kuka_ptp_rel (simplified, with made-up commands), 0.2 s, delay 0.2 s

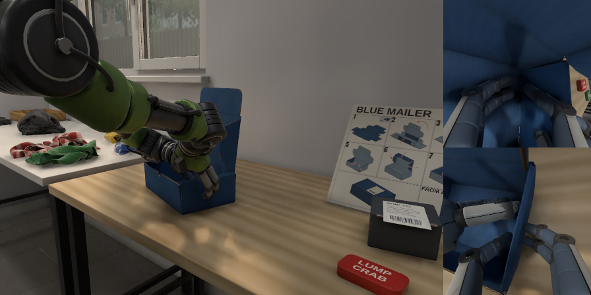R joints -13 -13 88 57 -55 63, 443 -49 56, 45 18 -88, 10 -98 -15, 15, tips 0 -15 142, 12 19 147, -12 15 145. L joints -9 10 45 92 -69 31, 505 -24 26, 37 -60 -71, -20 -80 57, 15, tips 0 19 145, 12 -15 146, -12 -11 144. Torso joints 774. Base. Camera -72 -619 330, 70 68 -21, 70 -72 1

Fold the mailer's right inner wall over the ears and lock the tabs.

R: PTP_REL {A1 1.04, A2 -0.21, A3 0.89, A4 1.26, A5 -1.32, A6 0.55}
R: GRIP(0.0)
R: SET_index({index_x 0.0, index_y -1.4, index_z 0.3})
R: SET_middle({middle_x 0.0, middle_y -1.8, middle_z 0.3})
L: PTP_REL {A1 0.02, A2 0.15, A3 -0.28, A4 0.04, A5 -0.02, A6 -0.12}
L: GRIP(5.9)
L: SET_thumb({thumb_x 0.0, thumb_y 4.8, thumb_z 1.9})
L: SET_index({index_x 0.0, index_y -4.4, index_z 0.9})
L: SET_middle({middle_x 0.0, middle_y -3.8, middle_z 0.7})
